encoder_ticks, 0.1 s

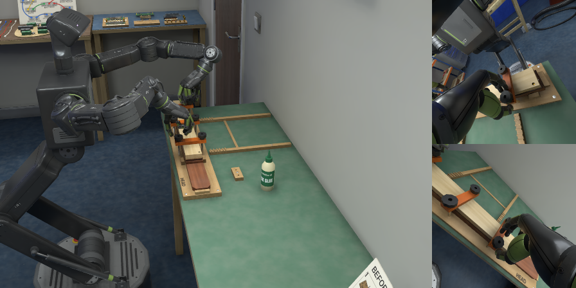R joints 123 55 -110 135 72 -70 76, 404 -162 120, 0 0 -100, 99 15 0, 38, tips 15 20 124, 24 73 125, 6 73 126, -10 40 66, -21 39 60. L joints 99 20 -99 53 129 -115 -128, 495 157 102, 0 -1 -100, 97 22 0, 37, tips 15 -20 125, 24 -73 126, 6 -73 125, -10 -41 64, -22 -40 57. Torso joints 339. Base. Camera 235 -1685 916, 17 86 -48, 98 -20 0
3445,2675,796,3584,2869,1247,2909,38,15,20,124,24,73,125,6,73,126,-10,40,66,-21,39,60,3176,2276,921,2654,3517,738,593,37,15,-20,125,24,-73,126,6,-73,125,-10,-41,64,-22,-40,57,339,0,0,2048

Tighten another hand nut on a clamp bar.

3446,2674,797,3584,2870,1246,2909,37,15,21,124,24,73,125,6,73,125,-10,40,66,-21,39,60,3181,2338,924,2707,3565,835,762,37,15,-20,125,24,-74,126,6,-72,125,-10,-40,65,-22,-40,58,338,0,0,2048
